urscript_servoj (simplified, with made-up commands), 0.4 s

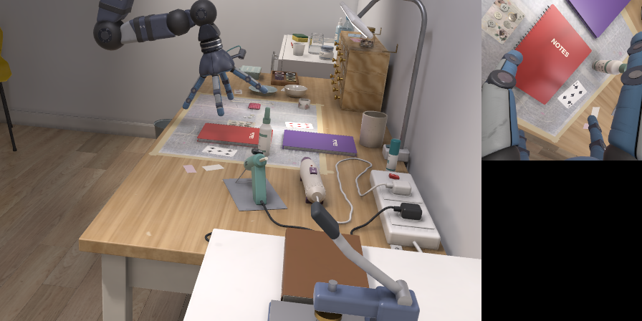R joints 31 -21 135 -1 -97 91, 207 -123 865, 26 -16 -95, -52 -86 0, 150, tips 0 -86 147, 115 0 129, 0 86 147, -115 0 129. Torso joints 509. Base. Camera -374 -1506 1281, 39 85 -36, 92 -39 7
servoj([0.5403, -0.3718, 2.3612, -0.0209, -1.6858, 1.5933])
rq_move(0)
set_thumb([0.000, -0.086, 0.147])
set_index([0.115, 0.000, 0.129])
set_middle([0.000, 0.086, 0.147])
set_ring([-0.115, 0.000, 0.129])
set_torso([0.509])
set_base([0.000, 0.000, 0.0000])

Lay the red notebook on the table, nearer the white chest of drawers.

servoj([0.4532, -0.2944, 2.2360, -0.0342, -1.6982, 1.6873])
set_index([0.114, 0.000, 0.129])
set_ring([-0.114, 0.000, 0.129])
set_base([0.000, 0.000, -0.0001])
